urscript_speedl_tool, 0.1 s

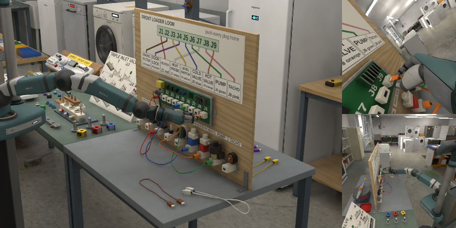R 102 741 2081, 90 16 40, 40 5 -92, 4, tips 15 33 124, 16 60 126, 7 45 63. Base. Camera 995, 0 33 94, 100 1 0

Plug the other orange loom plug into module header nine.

speedl(in_tool([0.004, 0.005, 0.010, 0.00, 0.00, 0.00]), a=5)
rq_move(255)
set_thumb([0.000, 0.000, 0.000])
set_index([0.000, 0.000, 0.000])
set_middle([0.000, 0.000, 0.000])
set_base([0.000, 0.000, 0.00])
